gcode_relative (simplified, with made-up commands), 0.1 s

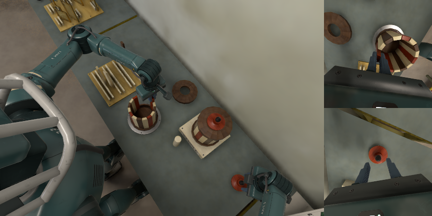R 548 -392 74, 0 0 -100, -84 -54 0, 47. L 427 121 167, 0 0 -100, -100 0 0, 9. Base. Camera 256 -169 871, 24 30 -93, 81 -58 2

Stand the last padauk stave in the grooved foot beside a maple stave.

T2 G91 G1 X-0.4 Y-0.8 Z-3.7 A-0.2 B-0.1 C0.0 S0.4
